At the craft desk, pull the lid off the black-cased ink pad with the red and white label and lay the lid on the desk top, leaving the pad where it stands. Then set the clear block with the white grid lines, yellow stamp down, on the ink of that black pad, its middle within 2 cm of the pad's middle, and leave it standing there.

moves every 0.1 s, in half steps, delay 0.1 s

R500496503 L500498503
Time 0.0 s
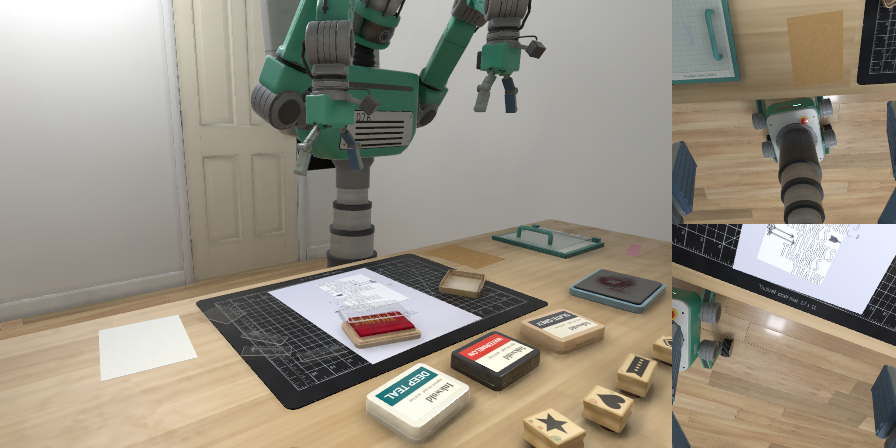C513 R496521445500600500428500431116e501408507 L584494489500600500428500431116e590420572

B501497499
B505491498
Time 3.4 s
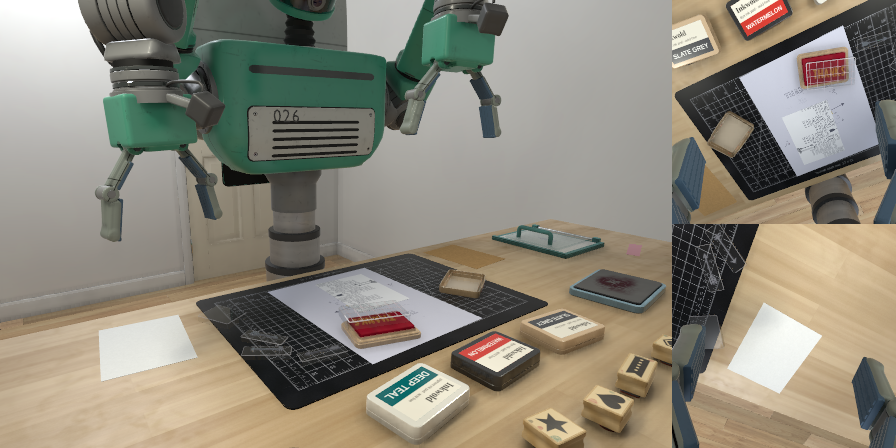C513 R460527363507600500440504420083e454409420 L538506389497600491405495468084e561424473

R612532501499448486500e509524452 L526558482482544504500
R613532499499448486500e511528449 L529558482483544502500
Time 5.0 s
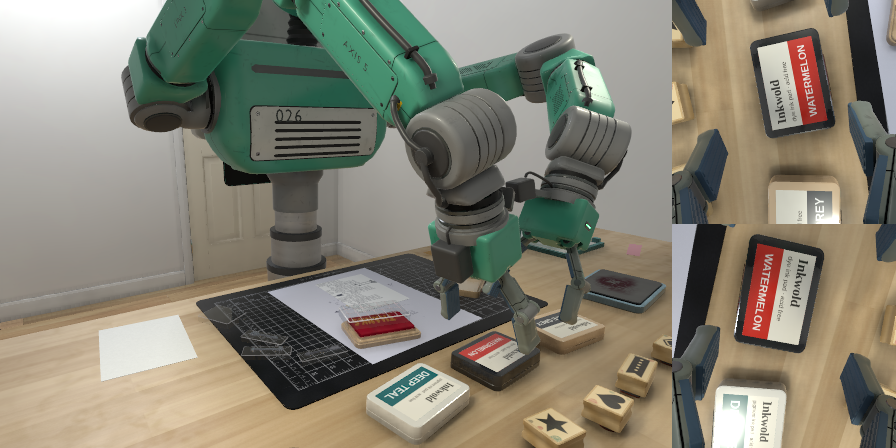C513 R543553361526594521562500422083e475448391 L559552374463588471437500578083e597473468

R496496503
hold
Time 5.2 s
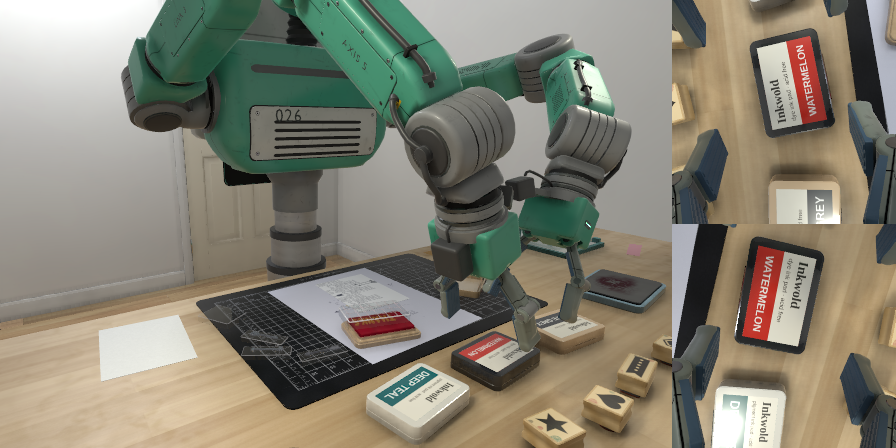C513 R542553361527594521563500422083e475448391 L559552374463588471437500578083e597473468

hold
hold
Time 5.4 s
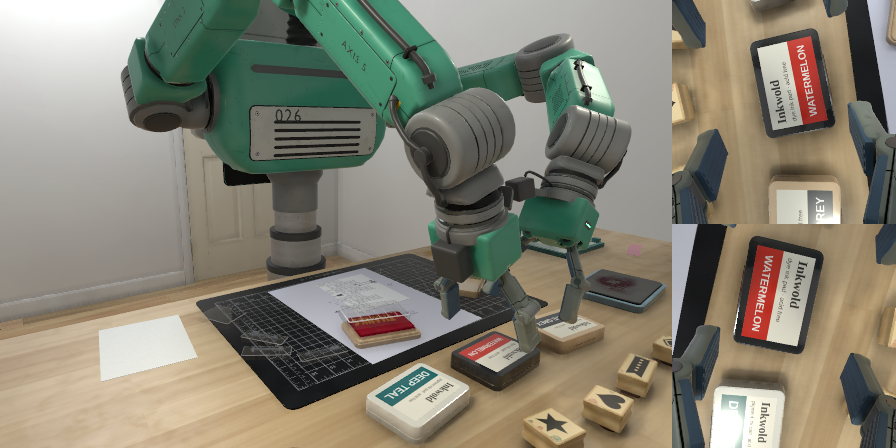C513 R543553361527594521563500422083e475448391 L559552374463588471437500578083e597473468

R496496503 L496494503
R496494503 L494492503
R496494503
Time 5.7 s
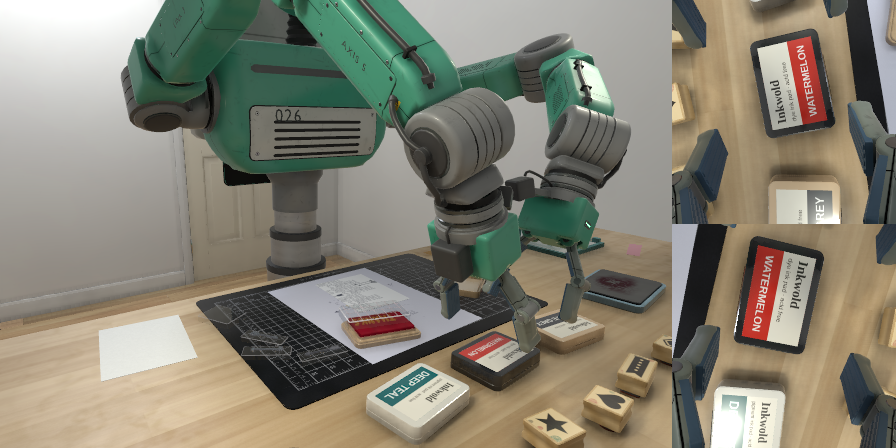C513 R542553361527594521563500422083e475448391 L559552374463588471437500578083e597473468

hold
hold
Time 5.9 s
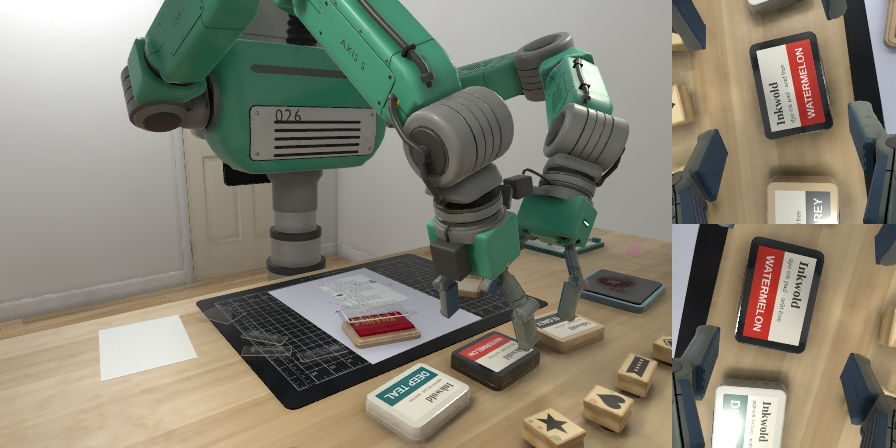C513 R542552361527594521563500422083e475448391 L558551374463588471437500578083e597473468

R506518515 L488518500
R510540526 L478538499
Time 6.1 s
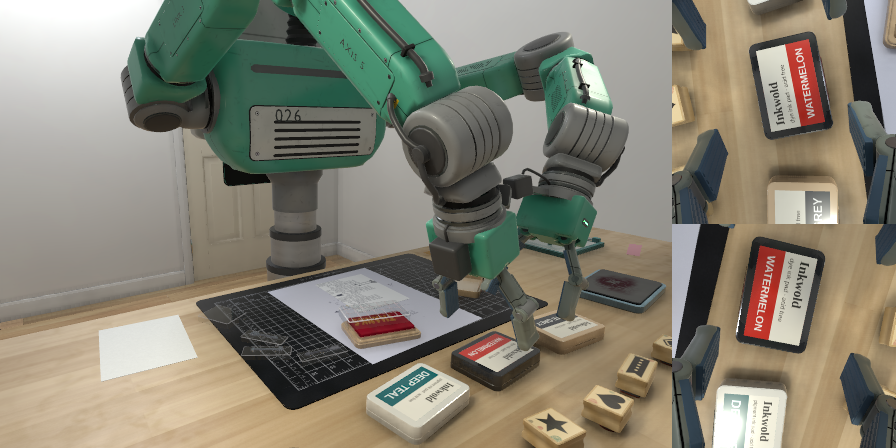C513 R542553361527594521563500422083e475448391 L558551374463588471437500578083e597473467

R511556529 L474550497
R508552518 L481546496
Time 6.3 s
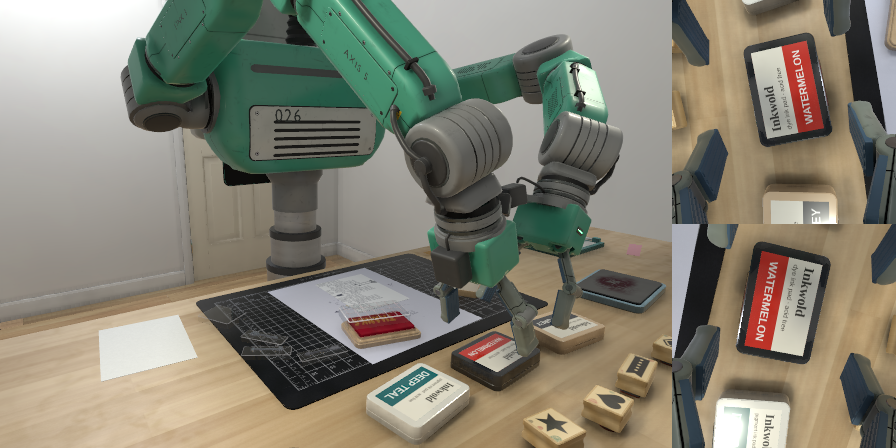C513 R544560365527594521563500422083e477452391 L555558374463588471437500578083e595476465

R505542512500500500500 L488536498
R502530505 L493526501
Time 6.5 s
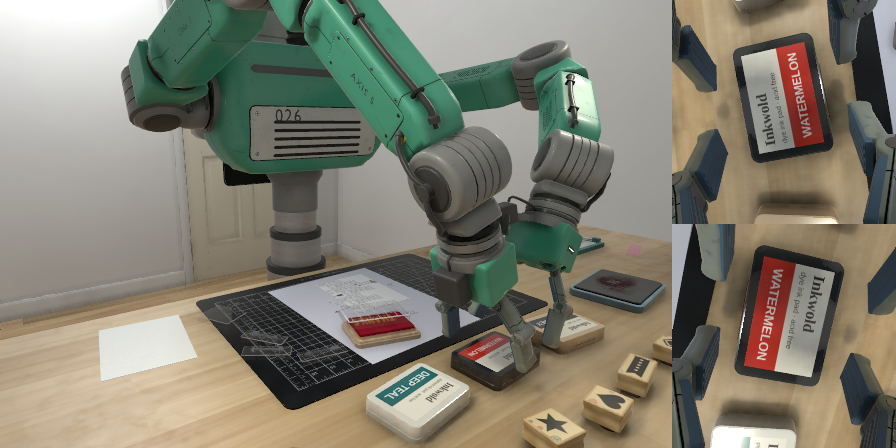C513 R545564366527594522563500422083e479455390 L554562373463588471437499578083e594479464

R501514503 L497512501
hold
